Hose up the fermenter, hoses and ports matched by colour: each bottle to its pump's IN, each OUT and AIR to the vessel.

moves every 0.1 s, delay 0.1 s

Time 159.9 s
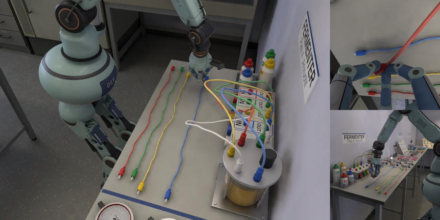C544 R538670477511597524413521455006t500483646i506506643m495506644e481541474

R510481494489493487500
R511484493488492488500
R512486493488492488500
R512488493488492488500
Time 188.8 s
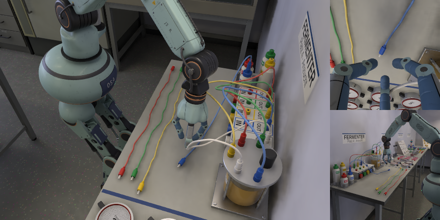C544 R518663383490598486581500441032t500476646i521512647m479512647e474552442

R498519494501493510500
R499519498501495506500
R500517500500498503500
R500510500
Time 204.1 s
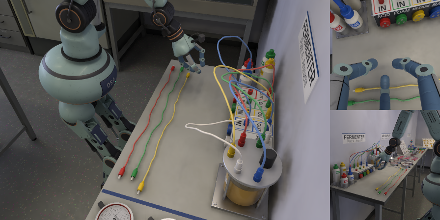C544 R532654471554584489426540445030t500476646i520512646m480511646e460524483

R494505531513511508500
R494506529513511508500
R495506528513511508500
R495508525513512508500
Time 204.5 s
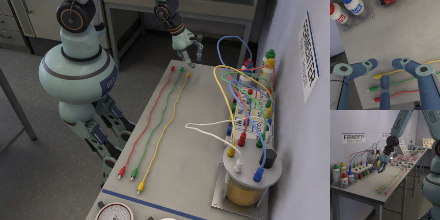C544 R529656485543590498415540467030t500476646i520512646m480511646e460524486

R495509523513512509500
R496510521512511509500
R496512518512512509500
R497514515511512509500
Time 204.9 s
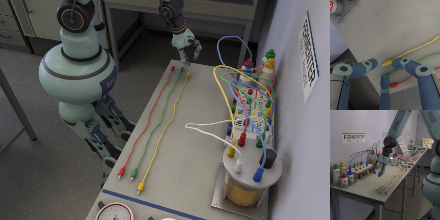C544 R526661496531595509406532490030t500476646i520512646m480511646e464526488

R497517512511512509500
R498518508509511508500
R498518504507509507500
R499516502505506505500
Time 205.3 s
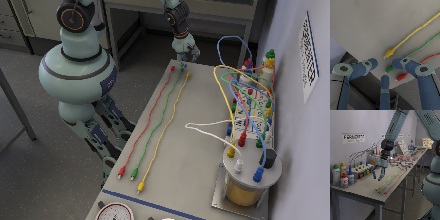C544 R525668501522596519403520511030t500476646i520512646m480511646e471531488

R499514500502503503500
R499510499
hold
R500501500
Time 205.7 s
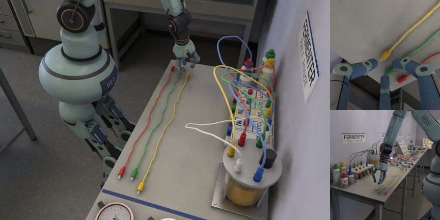C544 R524674502518596522403514517030t500476646i520512646m480511646e477535487

hold
hold
R501505501
R501511502500501500500
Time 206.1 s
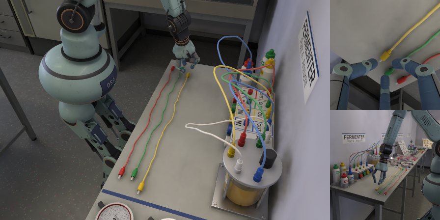C544 R524674502518596522403514517030t500476646i520512646m480511646e477535487

R500516502500502500500
R500517501500503500500
R500515501
R500511500
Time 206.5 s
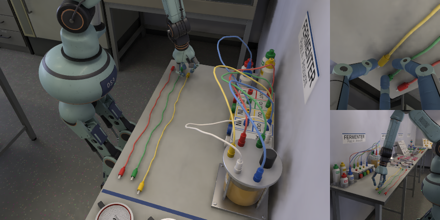C544 R525681503518596521403514520030t500476646i520512646m480511646e481539487

R500506500
R500502500
hold
hold
R500507500t500504500i496498500m504498500
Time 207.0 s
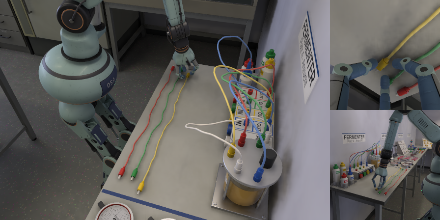C544 R525683503519596521403514520030t500476646i520512646m480511646e484542487

R500514500
R500516500t500504500i496498500
R500513500t500504500i499499502m504498500
R501510501t500499500
